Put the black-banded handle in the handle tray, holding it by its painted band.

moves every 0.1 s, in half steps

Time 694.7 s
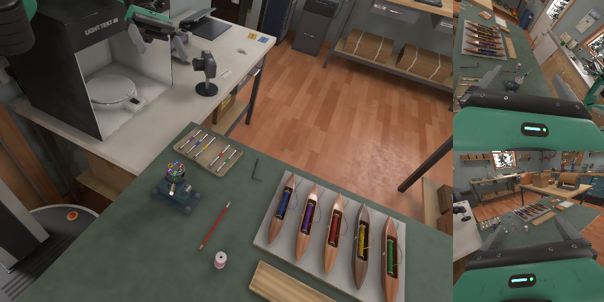C547 R438581261588517544546488412110e334645224 L473581401549530418428462442110e363554488

R496498499 L496498499
L501500492
L509504481500502498500e527516509
L523510464503506496500e556532516
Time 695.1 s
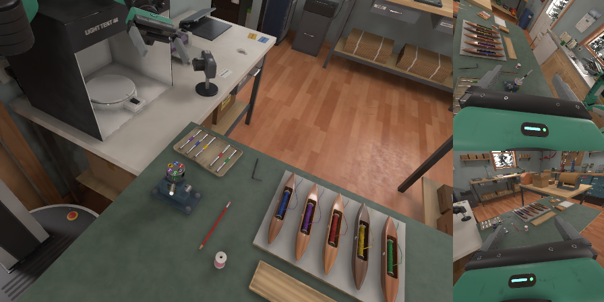C547 R438581261588517544546488412110e334645224 L475582398549530418427463443110e366555488

L539514444505508495500e590534518
L548520427507510493500e618514513
L556524417510512492500e640494503
L562530418512512492500e646474490
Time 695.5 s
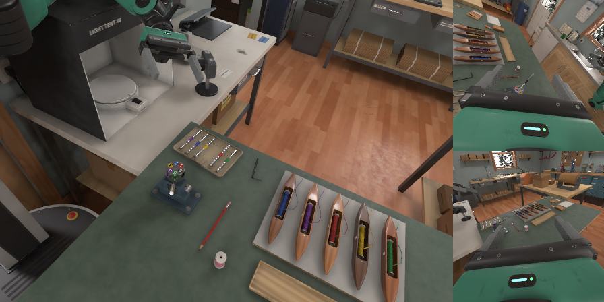C547 R438581261588517544546488412110e334645224 L486587382543533416421470447110e390559491

R504498503 L558532415514512490495e647462476
L545532419516512491500e631468471
L532528427516512491500
L528526436516510491490
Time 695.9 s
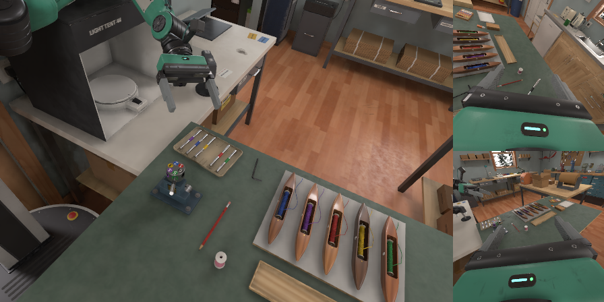C547 R438581261588517544546488412110e334645224 L496594365538539416414481452096e418553485

R496498501 L519524453514508492500
L509518471511506496500
L503510484509504498500e529504487
L500508488509502498500
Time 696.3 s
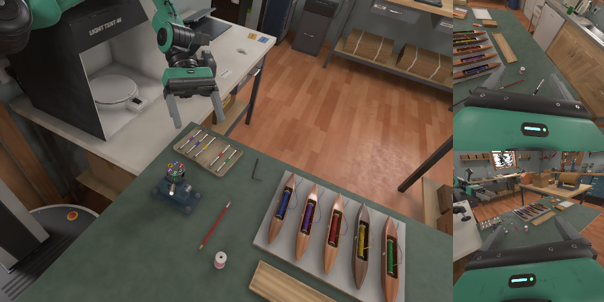C547 R438581261588517544546488412110e334645224 L499598359536545418412487455095e429551481

L501508486509502498500e525500486
L503510484509504498500e528492483
L504510489509504498500e526476478
L503508486509504498500e527460476
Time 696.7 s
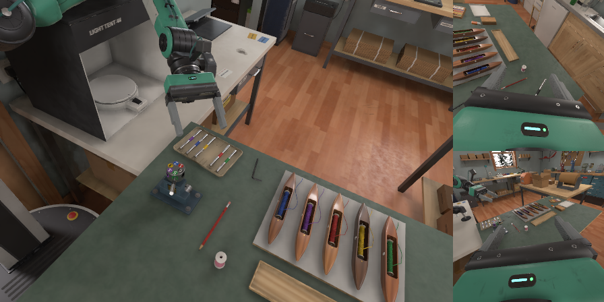C547 R439581261588517544546488412110e334645224 L500601356535549420411491456095e434548478

L499510484511504496490e530448469
L495516483513506496500e532438461
L495518483516506499500e533430451
L495518483518506499500e534430445
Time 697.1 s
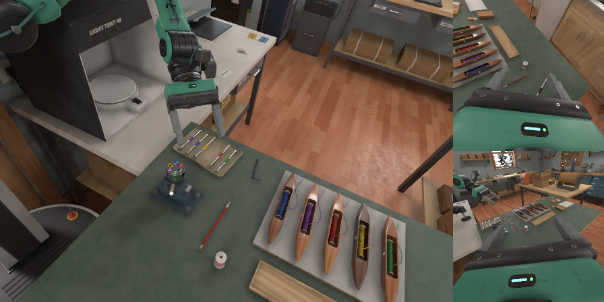C547 R438581261588517544546488412110e334645224 L500604352532557425409497459085e441535469

L491522482521508498490e534426437
L484530485525512498500e535414419
L478536488532514502489e534410405
L473536491536514504500e530422404
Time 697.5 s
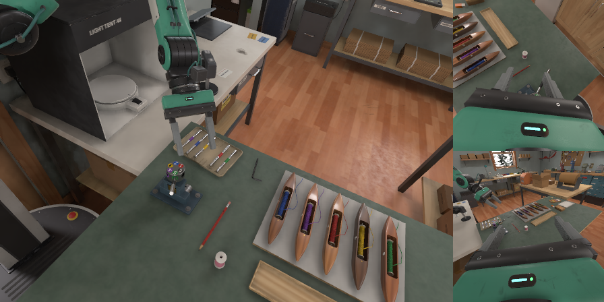C547 R438581261588517544546488412110e334645224 L497612349526572435406504467064e448516452

L469534494536516504490e525440409
L468532498533516506500e521454416
L469534501533516510490e523472429
L469534501532518512500e529492442
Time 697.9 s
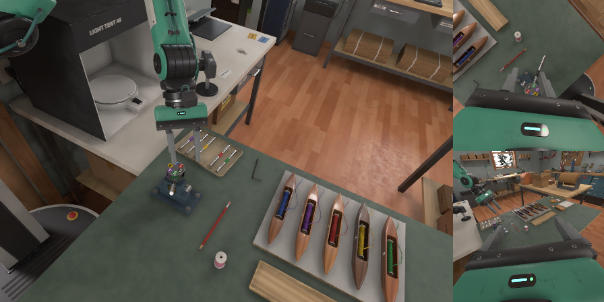C547 R438581261588517544546488412110e334645224 L491620348514587453402505481044e453506434

L471534501530518514496e531504453
L475530502526518513500e532512459
L479526502522516512500
L485518503515512509500
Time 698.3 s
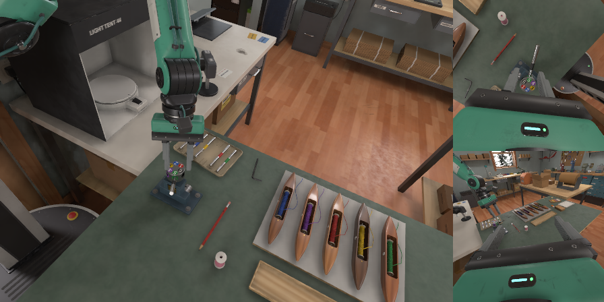C547 R438581261588517544546488412110e334645224 L486626348501595469400498493040e459507425

L489510502509506506500
L494502501
hold
hold
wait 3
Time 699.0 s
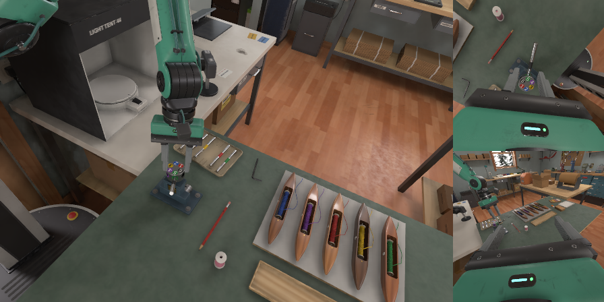C547 R438581261588517544546488412110e334645224 L486627348498596472400497495040e460507423

L498498502
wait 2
L495506495500502500495
L492518490500502500490
L492530486
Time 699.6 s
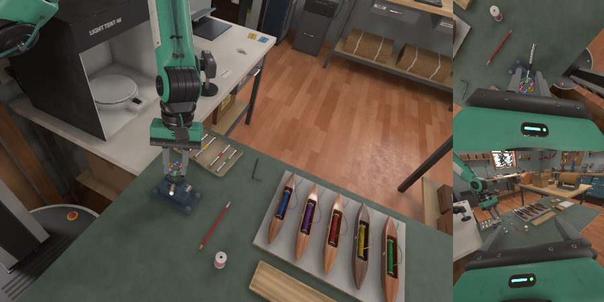C547 R438581261588517544546488412110e334645224 L485630347498596472400497496030e461508422

L493534484500500498496
L494532489
L495526493500500500495
L497518495
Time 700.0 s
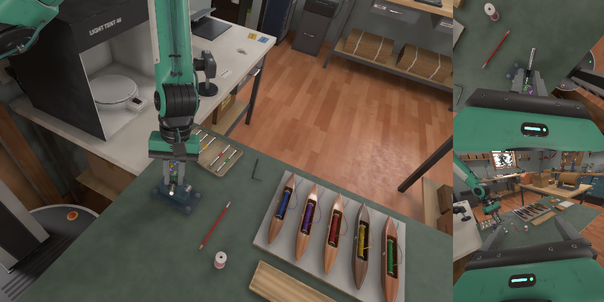C547 R438581261588517544546488412110e334645224 L484637344498596472400497496021e465510414

L499512496
hold
hold
L496498501500500498479
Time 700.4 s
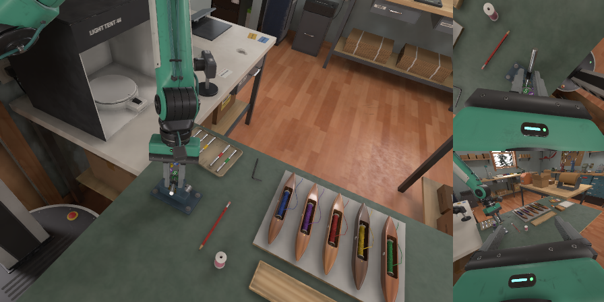C547 R438581261588517544546488412110e334645224 L484638344498596472400497496011e466511412

hold
L498498500500500500500
hold
hold
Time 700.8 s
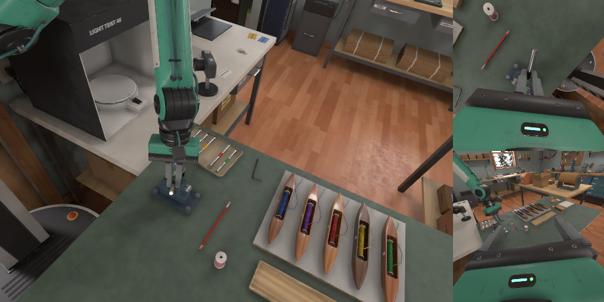C547 R438581261588517544546488412110e334645224 L484638344498596472400497496009e466510412

hold
hold
L498496498
L499494494
L498490487
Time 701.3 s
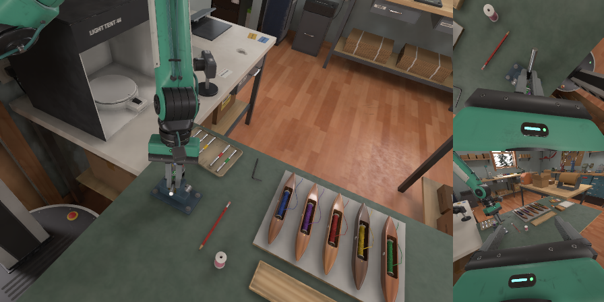C547 R438581261588517544546488412110e334645224 L484638343498596472400497496009e466510412

L499486482
L500482478
L500478478
L505466495500502500500
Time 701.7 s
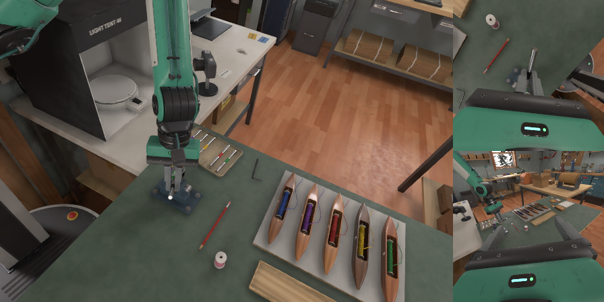C547 R438581261588517544546488412110e334645224 L484634338498596472400497496009e466509410

L513452519500506500500
L522456555504514499500
L531470587509522496500
L534488602511528494500
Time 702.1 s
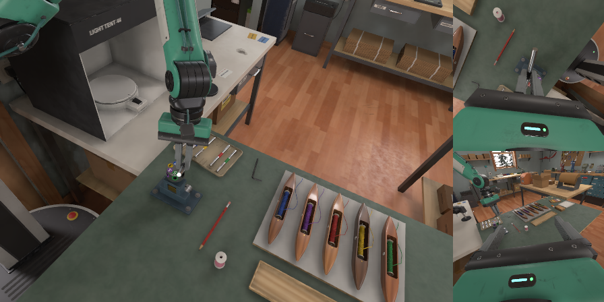C547 R438581261588517544546488412110e334645224 L490626352498597476400499508009e461510426

L534504606512530490500
L531518607514528488500
L529526607515526484500e483508538
L530534605518524481500
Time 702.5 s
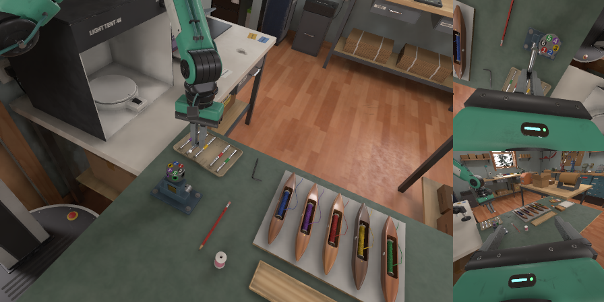C547 R438581261588517544546488412110e334645224 L498631375503599486404507529009e456515440

L528542603518522479500
L527552598520520477500
L527562594523518476500
L527572584527516476500e537510456
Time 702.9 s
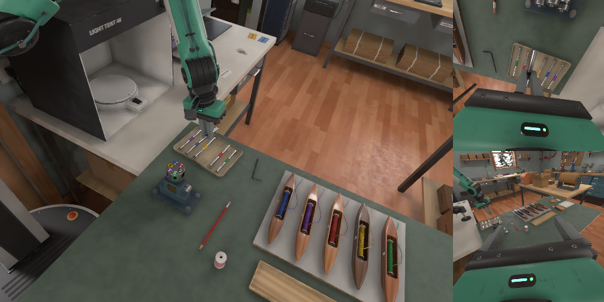C547 R438581261588517544546488412110e334645224 L504643395519598499412517544009e457514439

L524578569527514476500e542546481
L519582550524512480500e543574508
L512580533519508485500e534598537
L505562517512504490500e518594548
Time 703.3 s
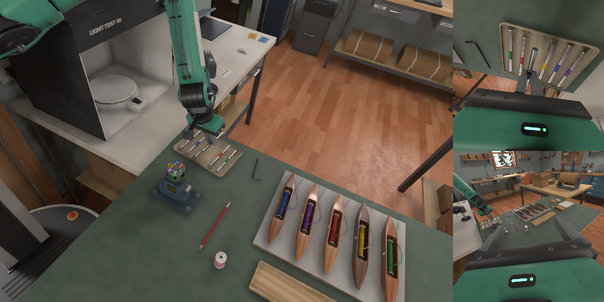C547 R439581261588517544546488412110e334645224 L509661405531594513417520552009e465528441

L501540506e504570543
L498516500
L496502499
hold
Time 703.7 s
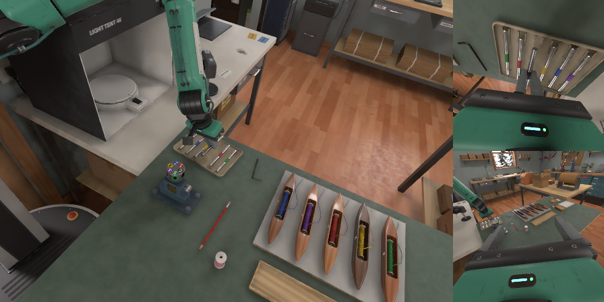C547 R438581261588517544546488412110e334645224 L509664405532594514418521553009e465537446

hold
L498502500502500502500
L500506500505498507500
L500510500510498512500
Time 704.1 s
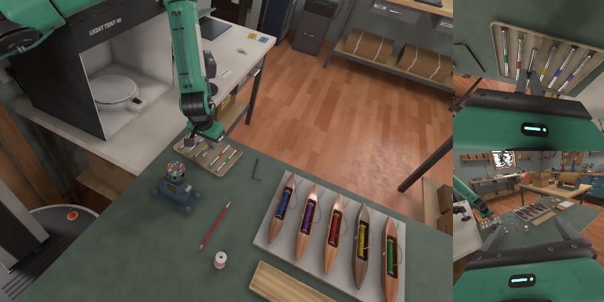C547 R438581261588517544546488412110e334645224 L509666405529594517416516552009e466537444

L498514500513498519500
L496514499513500519500
L496512499509500516500
L496512499504500509500
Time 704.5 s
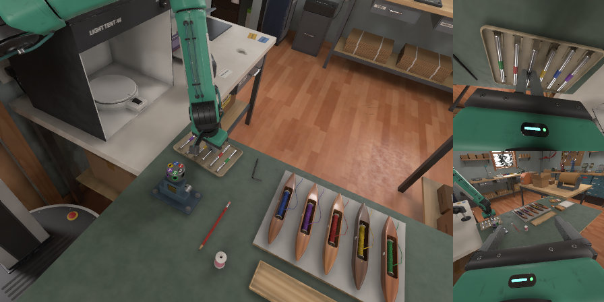C547 R439581261588517544546488412110e334645224 L509669405517596524415501553009e472537434

L496512501
L498510500
L498506500e509504483
Le507500485
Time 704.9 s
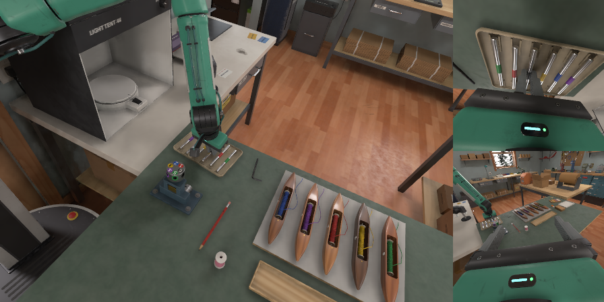C547 R438581261588517544546488412110e334645224 L509672405516596524415501553009e474538431

hold
hold
hold
hold
L498498500502500500500
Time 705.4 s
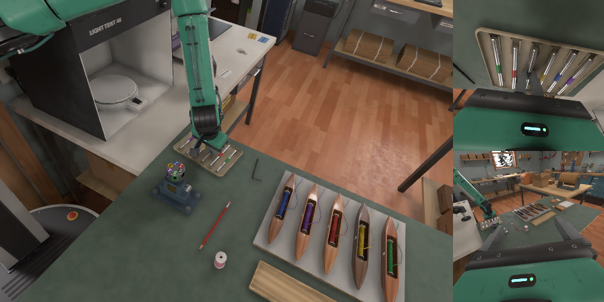C547 R438581261588517544546488412110e334645224 L509672405516596525415501553009e474538431

L496496499
hold
hold
hold
L498498500500500500511
